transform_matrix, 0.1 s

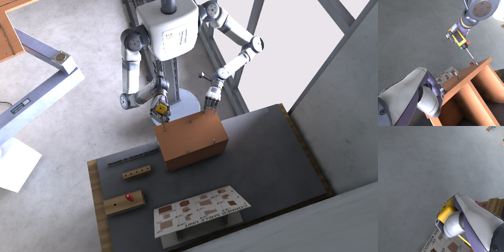R 570 -255 427, 96 25 9, 23 -96 17, 0, tips 24 50 101, 20 49 118, 6 30 86, -8 26 86, -23 38 100. L 517 -36 225, 51 -61 -61, -46 41 -79, 0, tips 21 -44 80, 17 -48 125, 6 -44 74, -10 -40 66, -23 -38 59. Base. Camera 1052 -410 1412, -38 20 -90, 46 89 0
right matrix: -0.132 0.235 0.963 0.570 0.146 -0.956 0.253 -0.255 0.980 0.174 0.092 0.427; gripper: 0.000; thumb: 0.024 0.050 0.101; index: 0.020 0.049 0.118; middle: 0.006 0.030 0.086; ring: -0.008 0.026 0.086; little: -0.023 0.038 0.100
left matrix: -0.728 -0.463 0.506 0.517 -0.682 0.408 -0.607 -0.036 0.074 -0.787 -0.612 0.225; gripper: 0.000; thumb: 0.021 -0.044 0.080; index: 0.017 -0.048 0.125; middle: 0.006 -0.044 0.074; ring: -0.010 -0.040 0.066; little: -0.023 -0.038 0.059
base: 0.000 0.000 0.000

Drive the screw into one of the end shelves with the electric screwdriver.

right matrix: -0.123 0.209 0.970 0.571 0.146 -0.963 0.226 -0.257 0.982 0.169 0.088 0.422; thumb: 0.026 0.077 0.079; index: 0.020 0.035 0.111; middle: 0.006 0.029 0.076; ring: -0.007 0.020 0.073; little: -0.019 0.034 0.097
left matrix: -0.728 -0.470 0.499 0.516 -0.681 0.414 -0.604 -0.037 0.077 -0.780 -0.622 0.219; thumb: 0.021 -0.045 0.080; index: 0.020 -0.035 0.119; ring: -0.010 -0.041 0.067; little: -0.022 -0.039 0.060
